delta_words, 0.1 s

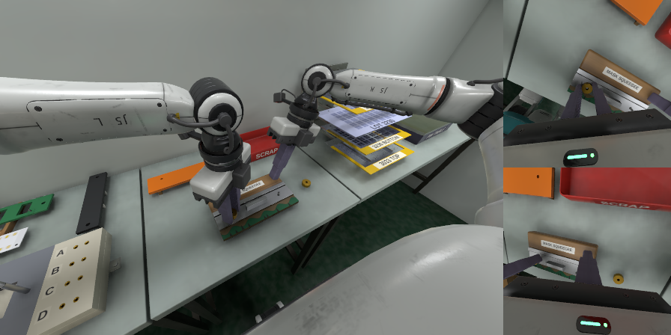R 68 358 346, -28 95 -15, 83 31 45, 0. L -48 354 217, 0 100 0, 41 0 91, 26. Base. Camera 402, 0 69 72, 100 0 0

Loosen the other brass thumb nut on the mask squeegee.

R down 5 tipaway 0 open 1 L down 1 away 1 ccw 29 close 5
